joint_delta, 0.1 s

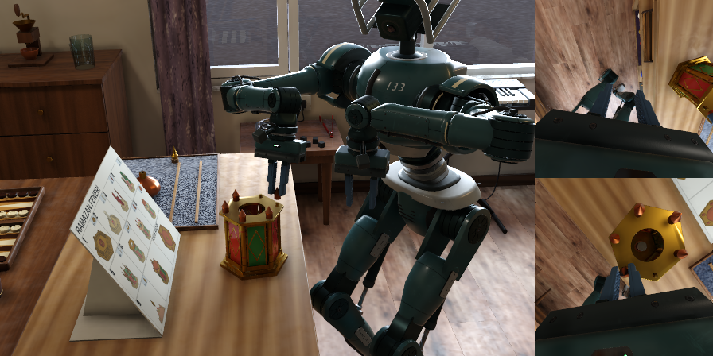R joints 86 16 -76 101 -104 95 -130, 447 20 192, 22 13 -97, 53 -85 1, 16. L joints 112 55 -101 129 -75 88 -71, 338 192 197, 0 0 -100, 60 -80 0, 40. Torso joints 344. Base. Camera 1232 1195 880, -49 -76 -42, -83 56 -3

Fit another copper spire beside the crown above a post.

R498502498501498498499484 B500500500
